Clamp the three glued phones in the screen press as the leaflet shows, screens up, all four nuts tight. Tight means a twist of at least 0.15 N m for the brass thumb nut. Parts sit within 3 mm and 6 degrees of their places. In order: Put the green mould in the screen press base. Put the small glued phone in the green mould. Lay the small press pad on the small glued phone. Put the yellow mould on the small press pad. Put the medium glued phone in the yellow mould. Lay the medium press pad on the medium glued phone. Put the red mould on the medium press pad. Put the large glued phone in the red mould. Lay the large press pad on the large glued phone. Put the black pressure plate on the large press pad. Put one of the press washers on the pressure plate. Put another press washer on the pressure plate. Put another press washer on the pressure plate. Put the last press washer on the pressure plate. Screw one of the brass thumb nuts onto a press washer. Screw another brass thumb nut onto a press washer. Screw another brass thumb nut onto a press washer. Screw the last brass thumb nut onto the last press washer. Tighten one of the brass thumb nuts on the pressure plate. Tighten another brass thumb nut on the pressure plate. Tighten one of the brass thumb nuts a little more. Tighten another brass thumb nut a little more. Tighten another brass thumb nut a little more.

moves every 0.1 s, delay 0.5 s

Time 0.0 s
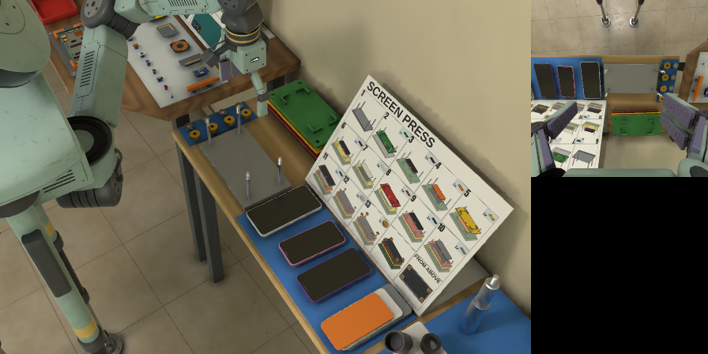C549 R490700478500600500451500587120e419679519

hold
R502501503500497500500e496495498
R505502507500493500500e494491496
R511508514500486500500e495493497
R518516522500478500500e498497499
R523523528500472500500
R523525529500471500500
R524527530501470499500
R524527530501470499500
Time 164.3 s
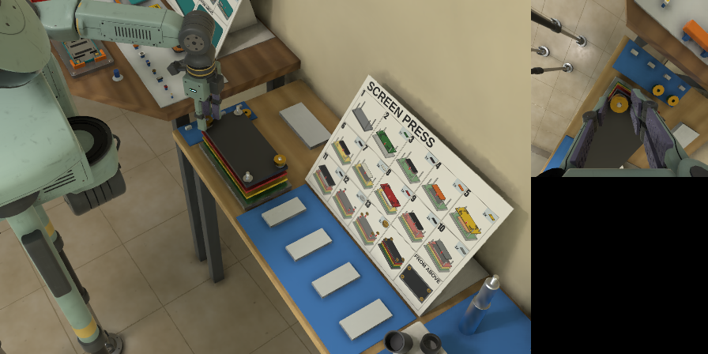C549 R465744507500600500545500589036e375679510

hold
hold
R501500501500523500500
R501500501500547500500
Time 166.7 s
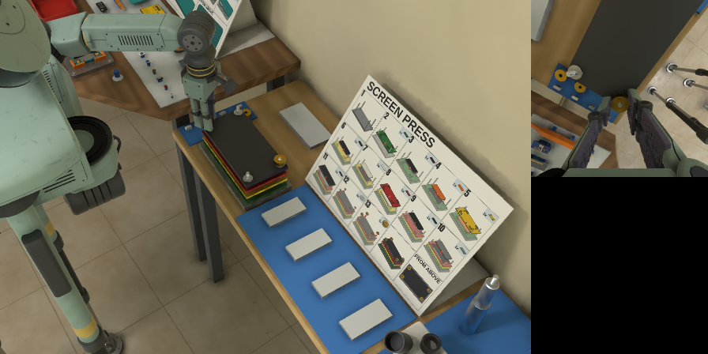C549 R465744507500600500437500422026e376697517

R499500500501558500500e500498499
R499500500500558500500e500497499
R500500500500558501500e501500501
R500500500500556500500
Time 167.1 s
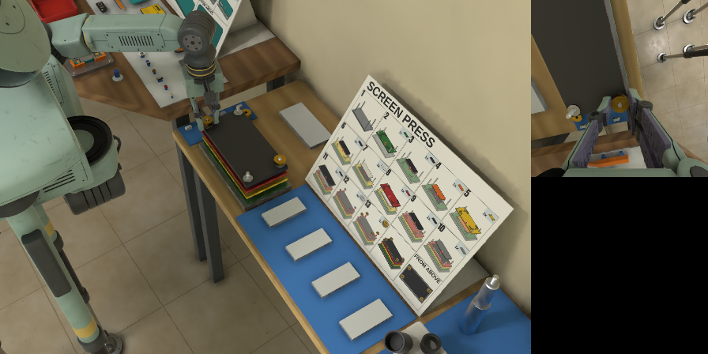C549 R465744507500600500400500494026e376698517

R500500501500545500500
R500500501500531500515
R500500501500507500511
R500500500500483500500e497490497
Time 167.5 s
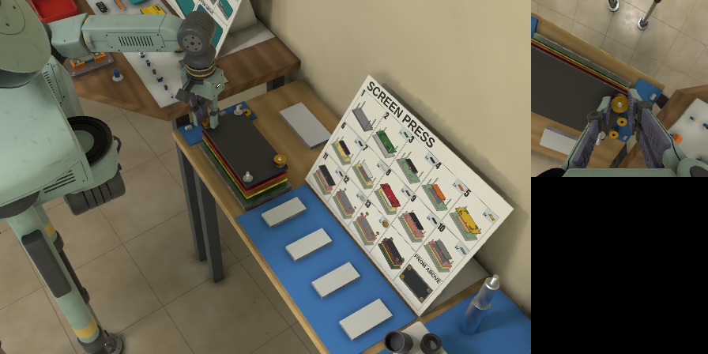C549 R465744507500600500429500571026e376697517

R500500500500462500500
R500500500500449500500
R500500500500443500500
R500500500500443500500
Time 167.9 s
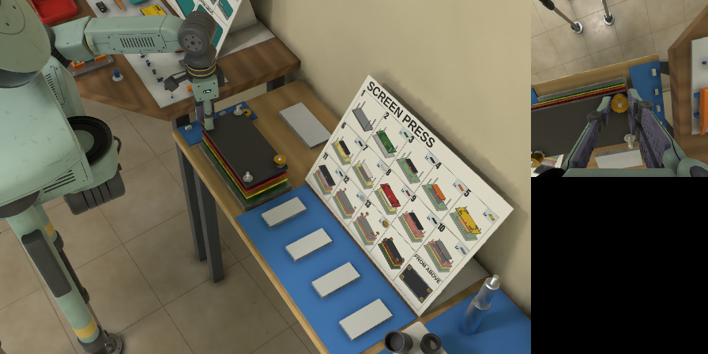C549 R465744507500600500479500598030e377702518

R500500500500442500500
R499500500500442500500
R499500500500443500500
R500499500500442500500e498490496
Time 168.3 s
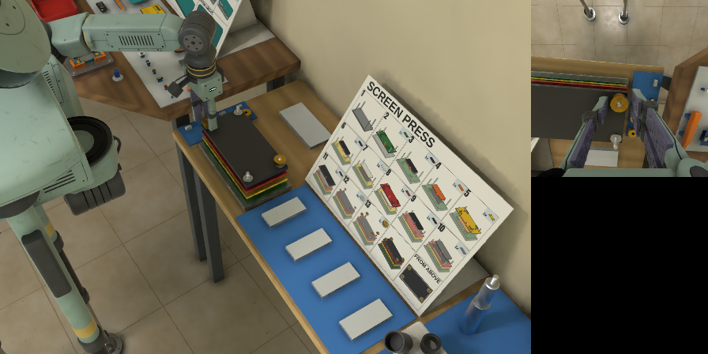C549 R465744507500600500428500570037e376694516

R500500500500443499500e499496498
R500500500500443499500e500502500
R500500500500443500500e500499499
R500500500500442500500e501500500
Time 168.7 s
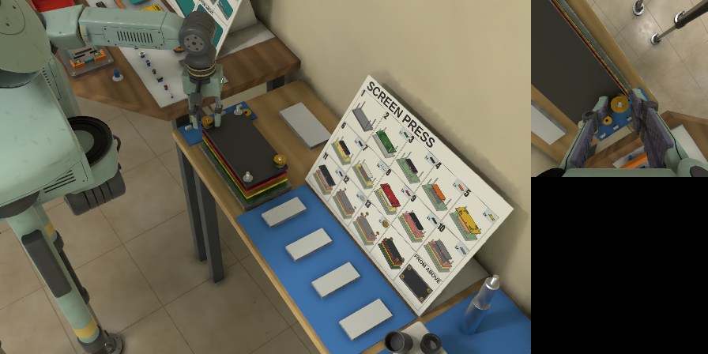C549 R465744507499600500400499493037e375684512

R500500500500442500500e500497499
R500500500500442500500e500501501
R500500500500442500500e500505502
R500500500500442500500e500503501
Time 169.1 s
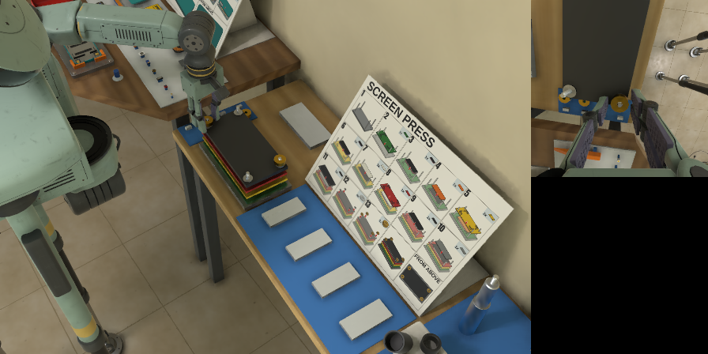C549 R465744507500600500438500422037e375684512

R500500500500443500500e500501500
R500500500500443500500e500498499
R500500500500443500500e500500500
R500500500500443500500e500499500
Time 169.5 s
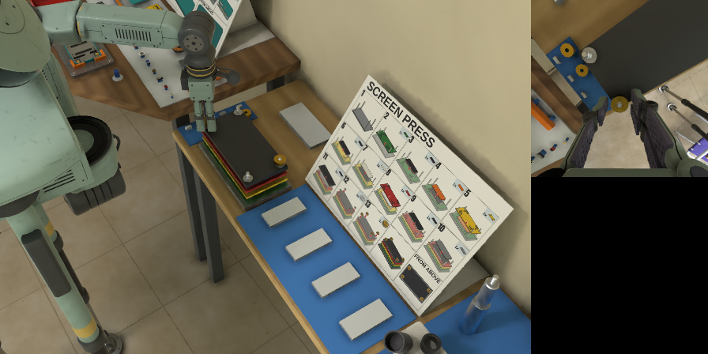C549 R465744507500600500517500401037e375684512

R500500500500443500500e500501501
R500500500500442500500e500498499
R500500500500442500500e500500500
R500500500500443500500e500498499
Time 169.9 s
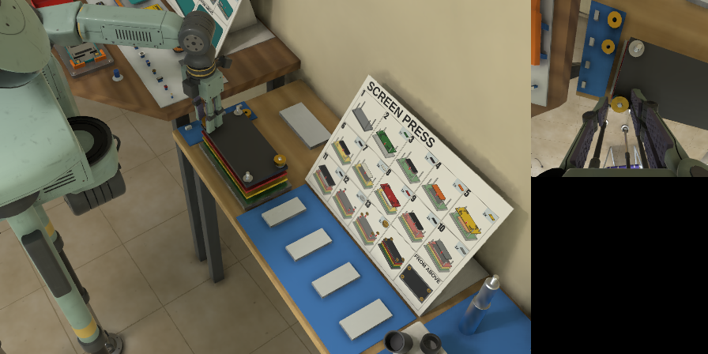C549 R465744507500600500585500447037e375684512

R500500500500442500500
R500500500500447500500
R500499500500466500500e500486494
R500500500500486500500
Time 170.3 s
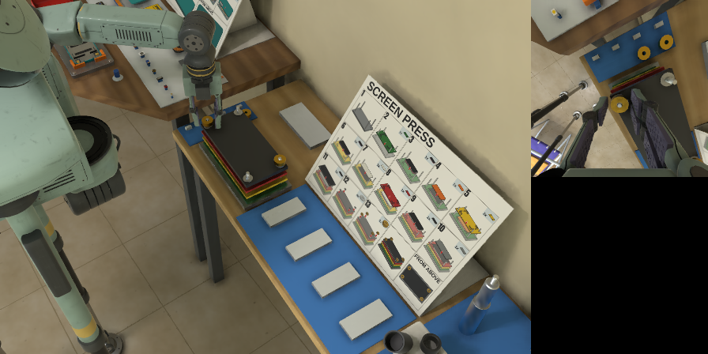C549 R465744507500600500596500527037e375684512

hold
R500500500500500500478
hold
R500500500
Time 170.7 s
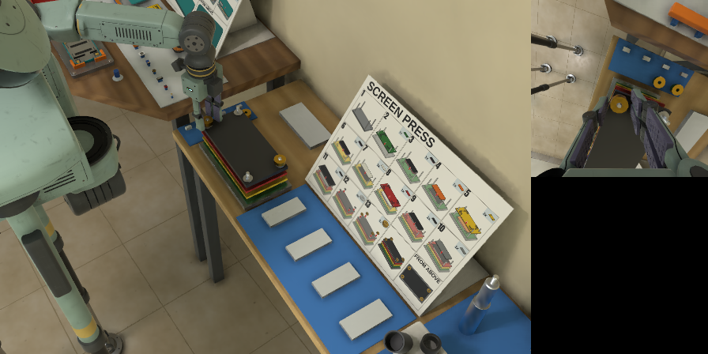C549 R465744507500600500550500587037e375678509

hold
hold
hold
hold
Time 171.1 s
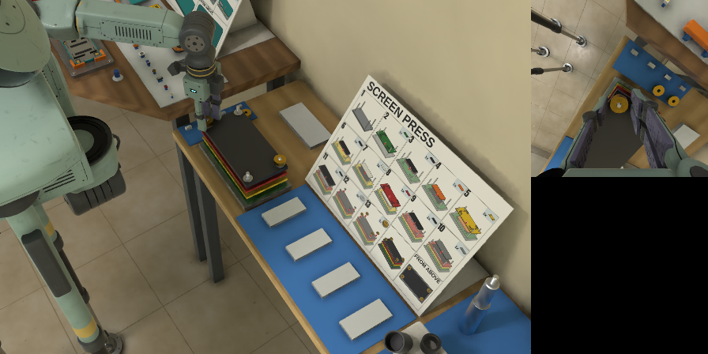C549 R465744507500600500545500589035e375678510

hold
R501500501500523500500
R501500501500546500500
R501500500500558499500
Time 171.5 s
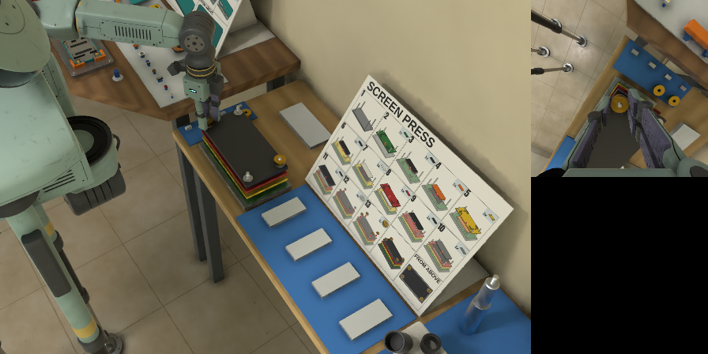C549 R465744507500600500545500589026e375678510

R500500500500558499500e500527510
R501500500500559499500
R501500500500559500500
R501500500500557500500
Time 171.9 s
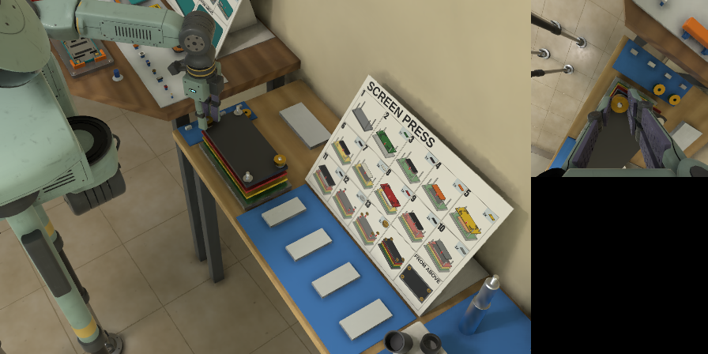C549 R465744507500600500563500578026e375682511

R501500500500558500500
R500500500500558500500e501510503
R500500500500559500500e501507502
R500500500500558500500e500501500
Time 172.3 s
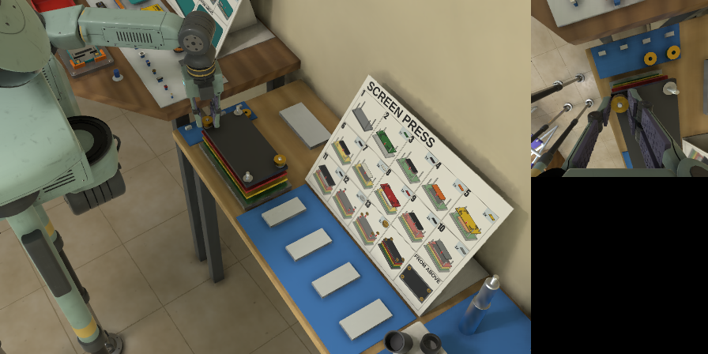C549 R465744507500600500600500505026e376692515

R500500500499558500500e500500500
R500500500499557500500e500497499
R500500500500557500500e499498499
R500500499500557500500e499501500
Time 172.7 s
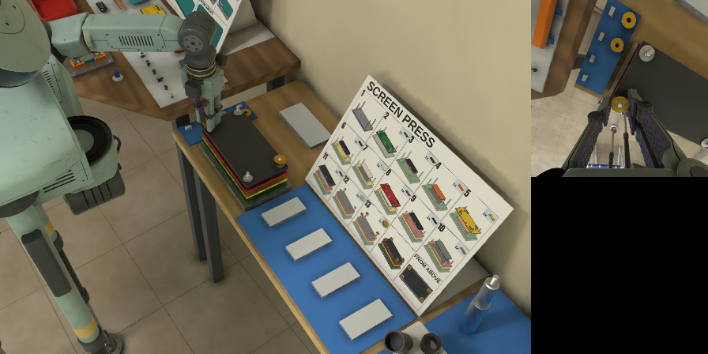C549 R465744507500600500571500429026e376697517

R500500499500558500500e500500500
R500500500500557500500e500503501
R500500500500557500500e499497499
R499500500500557500500e500501500
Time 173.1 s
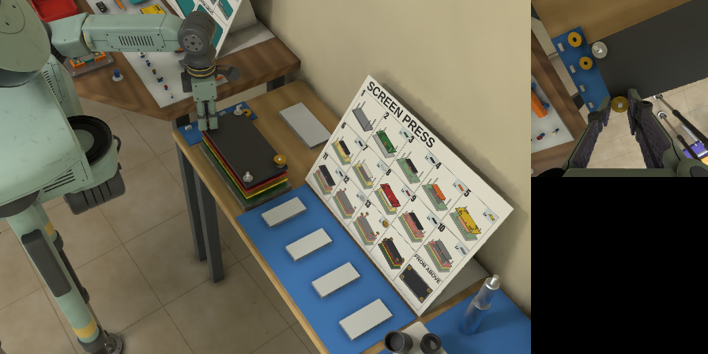C549 R465744507500600500495500400026e376697517

R499500500500558500500e500498499
R499500500500558500500e500501500
R499500500500557500500e500504501
R499500500500557500500e501500500
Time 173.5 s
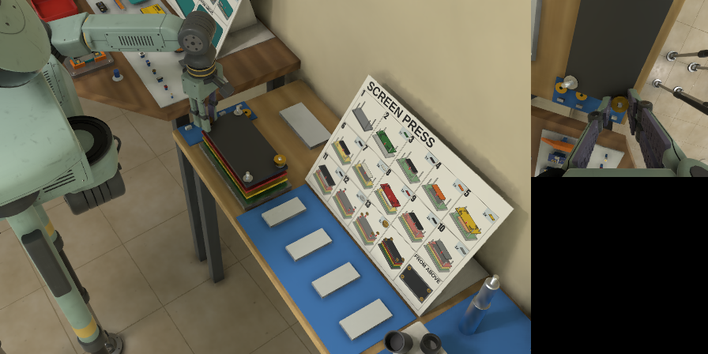C549 R465744507500600500422500437026e376697517

R500500500500558500500e500503501
R500500501500558500500e499497499
R500500501500555500500e499500500
R500500501500546500500
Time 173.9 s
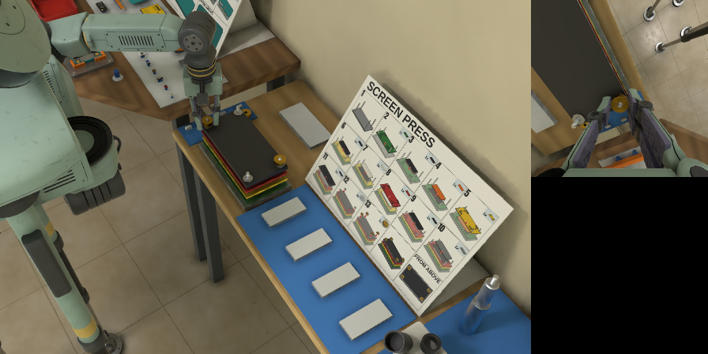C549 R465744507500600500401500515026e376697517

R500500501500534500515
R500500501500519500510
hold
hold
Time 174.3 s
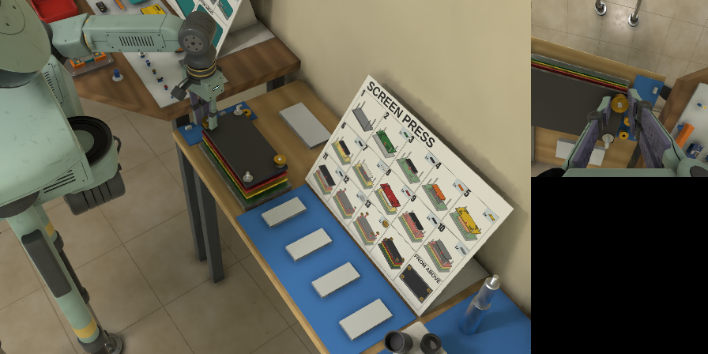C549 R465744507500600500445500584026e376697517

hold
hold
R500493500500499499500
R501484501500495499500
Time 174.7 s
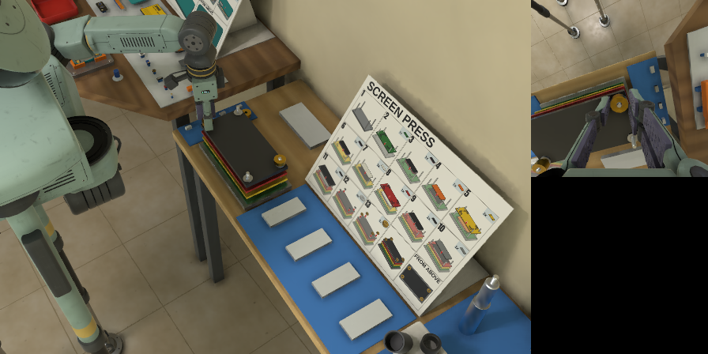C549 R465744507500600500483500599036e377700518

R503475507500482500500
R506471512500468501503e505468495
R508479516500458500500
R509489517500453500500
R510498518500450500500
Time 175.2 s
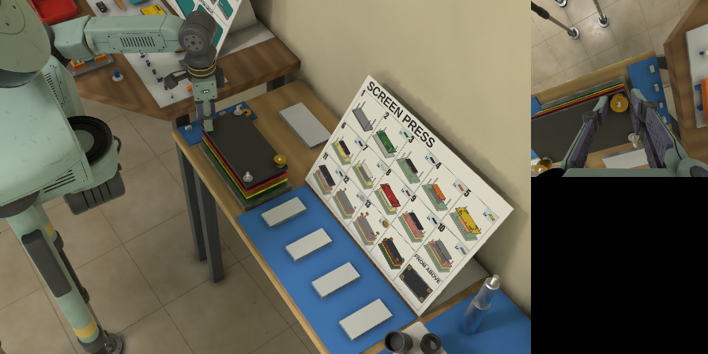C549 R465742507501600500482500598036e377699518

R510504518500450500500
R509509518500450500500
R509514518501450500500e508499503
R510520517501450500500e508506506
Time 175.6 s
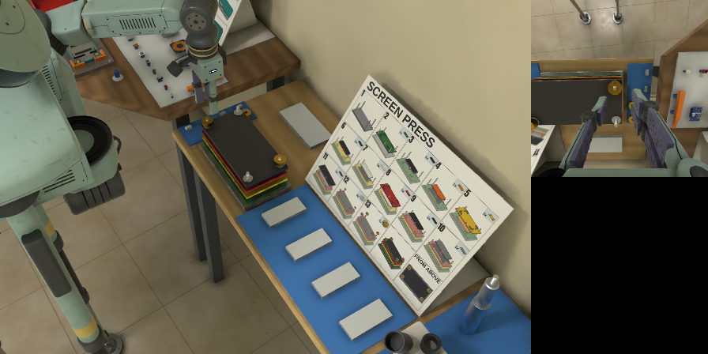C549 R468732512500600500438500579039e379687516

R510528517500451500500
R508536515500458499500
R506542512501466499500
R504534507501480500500
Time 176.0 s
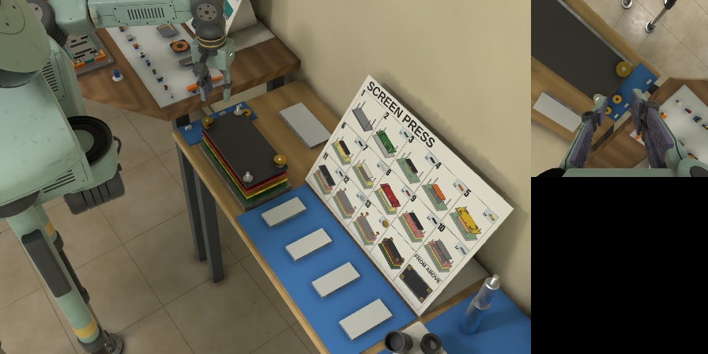C549 R472735520500600500402500518039e383682515

R501523502
R500511500
R500504500
hold
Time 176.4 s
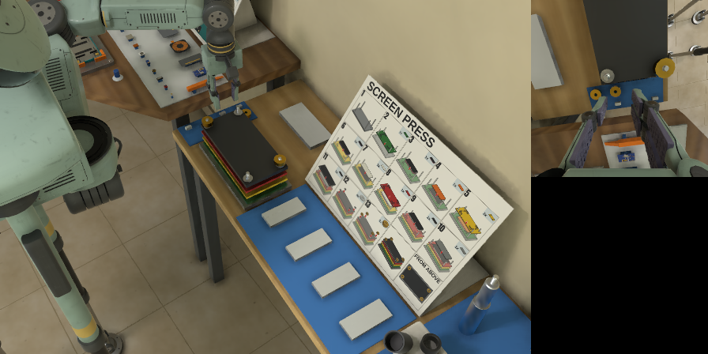C549 R476748527500600499411499454039e386686518

hold
hold
hold
hold
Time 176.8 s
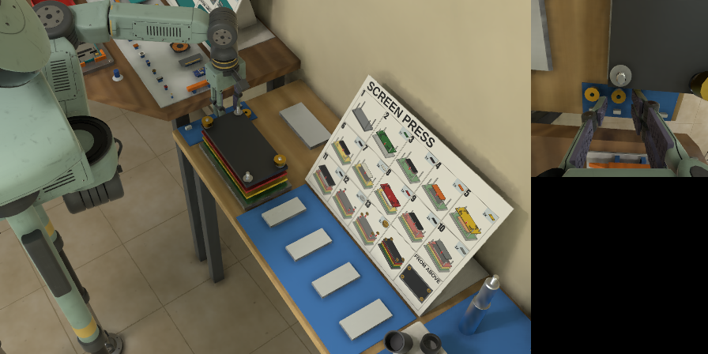C549 R477756528500600500418499443039e387688519

R500505501500499500500
R500510501
R500515501
R500517501
R500515500
R500510500
hold
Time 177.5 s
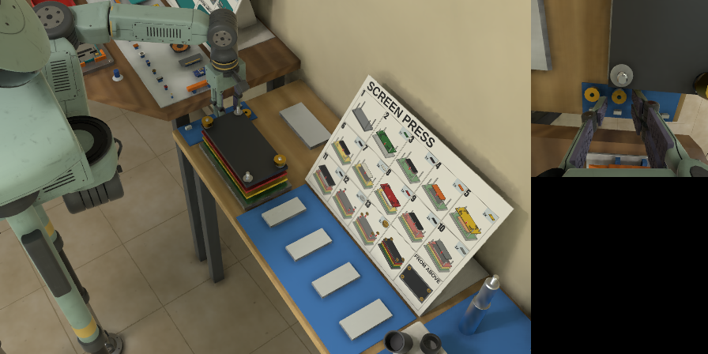C549 R477758528500600500418500443039e387689519

hold
R500500500
R500500500500500500476
hold
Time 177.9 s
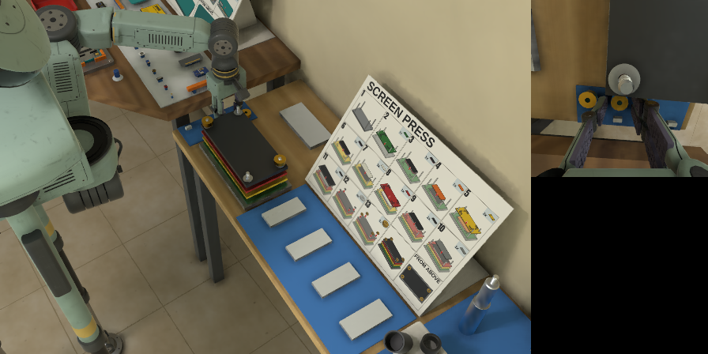C549 R477764528500600500418500443039e388692520

hold
hold
hold
hold
hold
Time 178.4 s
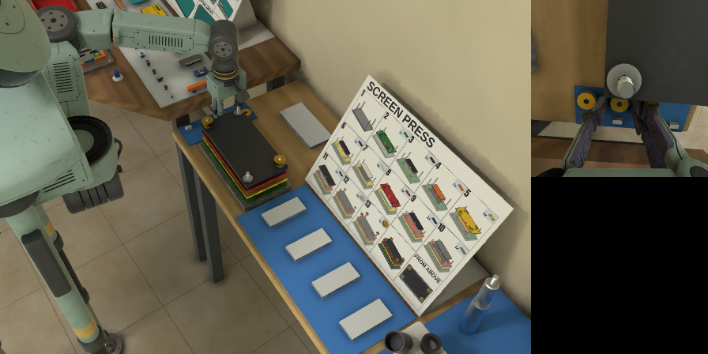C549 R477765528500600500418500443035e388692520

hold
hold
hold
R500491500
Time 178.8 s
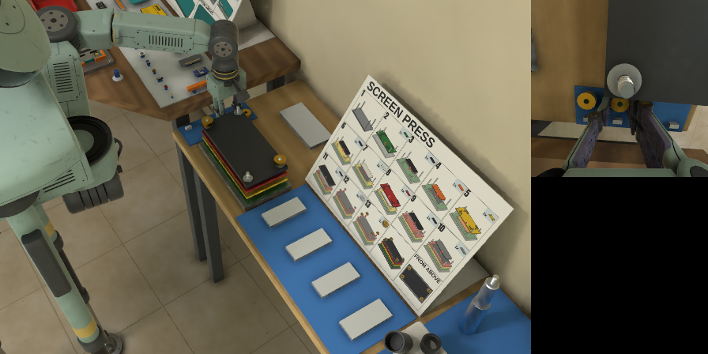C549 R477765528500600500418500443026e388692520

R500481499
R500466498500499500500
R500455496500496500500
R502449493500490500500e500488496
R503448489500484500500e503488496
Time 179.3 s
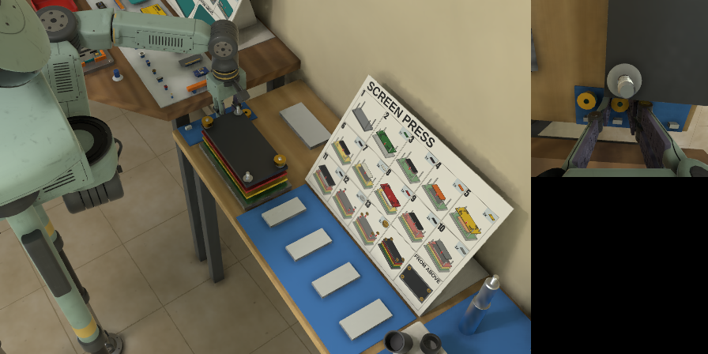C549 R477763528500600500418500443026e387691520

R505451483499477500500e506487497
R505453477499469500500e508483496
R507457470500460500500e509484496
R508462466500454501500e513489499
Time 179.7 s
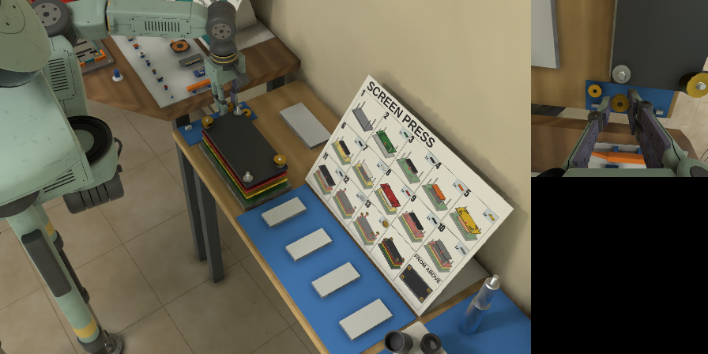C549 R477746527500600501422500438026e387685517

R508470463499451501500e514491500
R508477462499449500500e513490499
R508483461499449500500e514493500
R508488462499449500500e517497503
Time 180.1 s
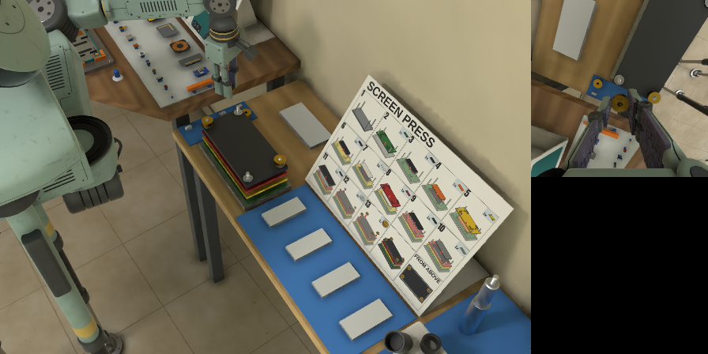C549 R479726517501600501456501410026e389678516

R509492462499449500500e517496502
R508496462500448500500e516491499
R508500461500447500500e518493499
R509504461499448500500e521498502
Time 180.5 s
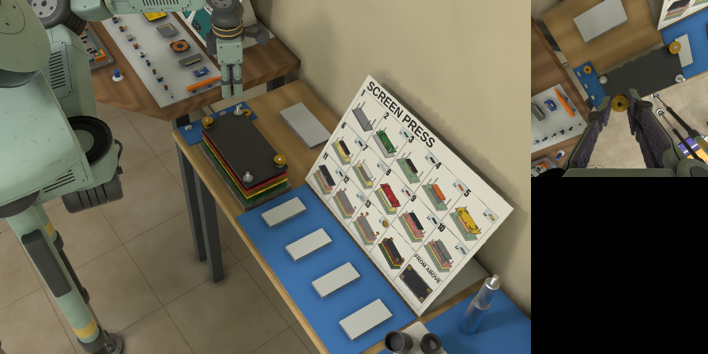C549 R482715501500600500527500404026e395674515

R509510461499448500500e524503505
R509515463499449500500e526504505
R508524466500454500500e526509507
R506532470500459500500e526516509
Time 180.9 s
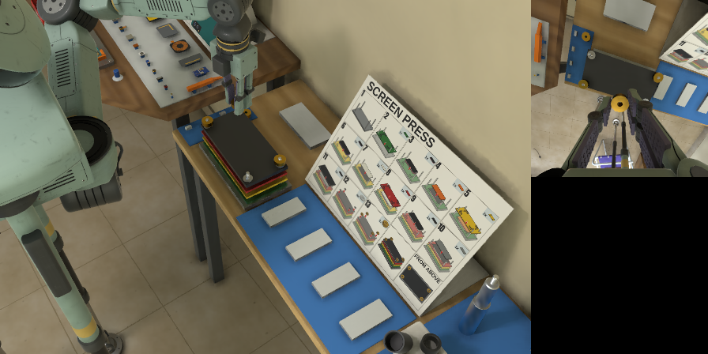C549 R485713485500600501585500447026e402671515

R504530482499475499500e516517508
R502522493499489499500e506511505
R500512498
R500504500
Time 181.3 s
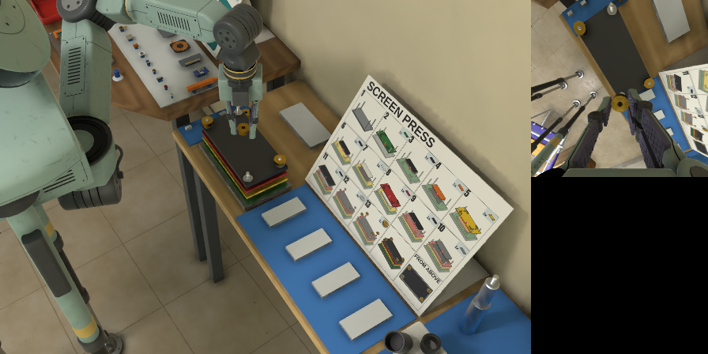C549 R488720469500600500599500516026e413673517

hold
R500500500
hold
hold
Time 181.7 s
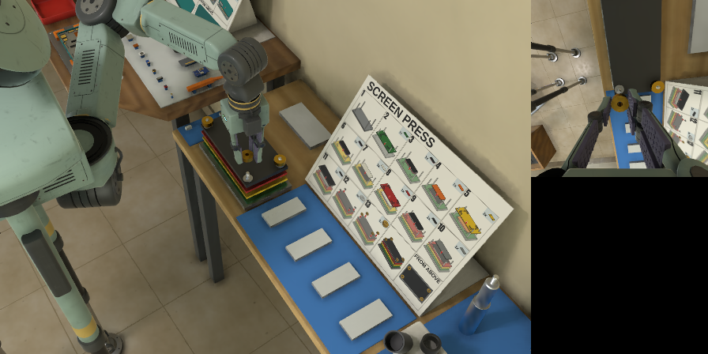C549 R489730464500600500592500539026e417677519

hold
R500508500
R500517499
R500521499
R500520499
R500514500
R500509500
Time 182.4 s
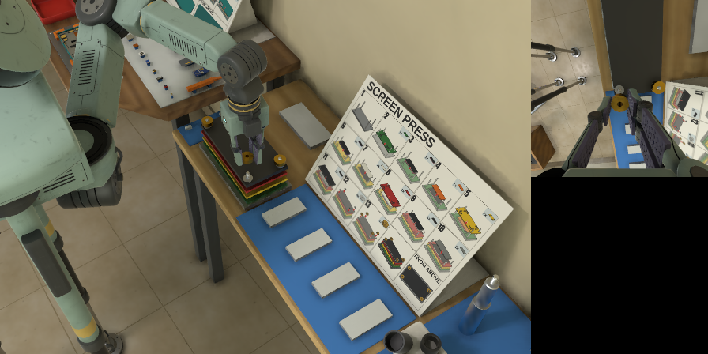C549 R489730464500600500592500539026e417678519

R500505500
R500504500
hold
hold
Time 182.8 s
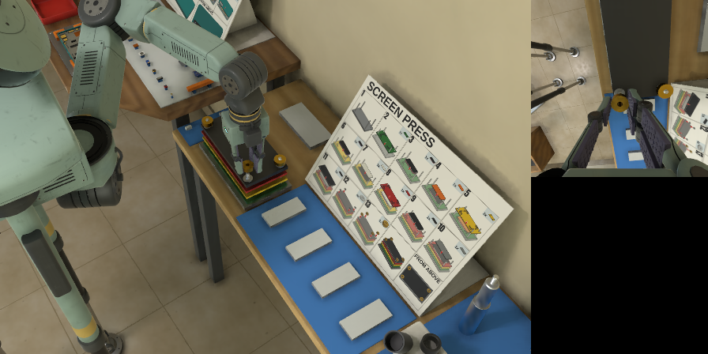C549 R489739464500600500592500538026e418680520

hold
R499503500
R499506500500501500500
R500507500500508500500
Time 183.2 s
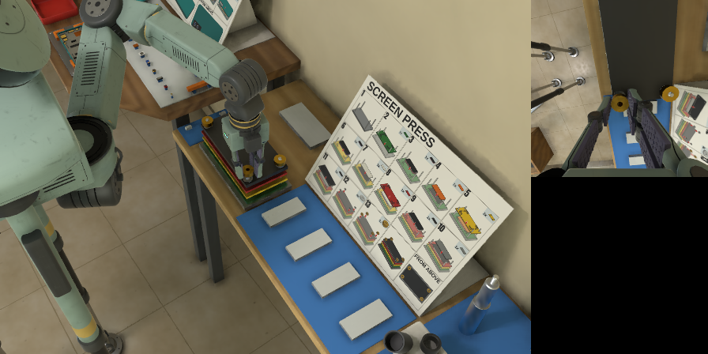C549 R489741464500600500592500538026e418681520

R500506500500517500500
R500503500500534500500e505520507
R500502500500549500500
R500502500500556500500
R500502500500558500500e509529507
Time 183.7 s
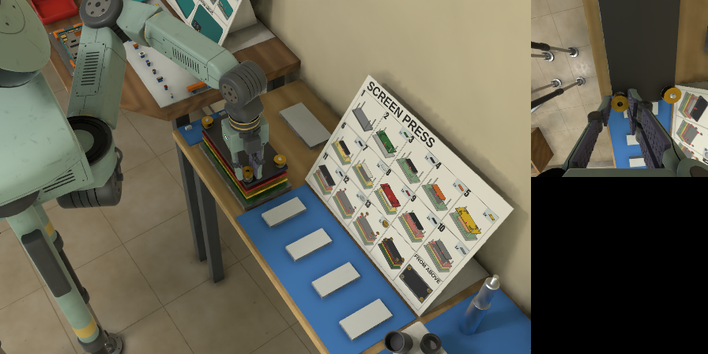C549 R489743464500600500593500537026e418682521

R500501500500557500500
R500501500500559500500e504511502
R500501500500558500500e501505501
R500501500500558500500e499499500
